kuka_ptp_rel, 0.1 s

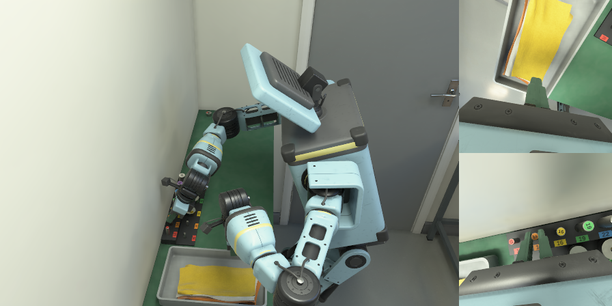R joints 102 -5 -97 75 -127 79 -94, 551 100 63, 49 0 -87, -1 -100 0, 13. L joints 105 78 -80 142 -87 94 -106, 304 309 152, 0 0 -100, 17 -99 0, 0. Torso joints 456. Base. Camera 244 1122 1148, 7 -79 -60, -100 -9 0

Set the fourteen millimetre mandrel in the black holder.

R: PTP_REL {A1 -0.23, A2 -0.03, A3 -0.19, A4 -0.14, A5 -0.19, A6 -0.23, A7 0.07}
R: GRIP(0.2)
